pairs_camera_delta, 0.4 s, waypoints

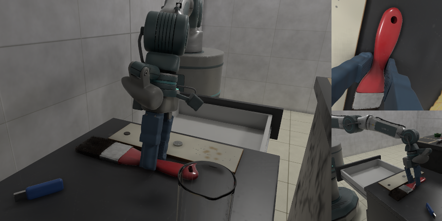R -32 101 500, -14 98 11, -38 5 -92, 28. Camera 293, 3 -93 -36

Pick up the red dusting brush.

position x=+0 y=-2 z=-1 rotation rx=-0.1 ry=+0.0 rz=+0.1 grip=-16
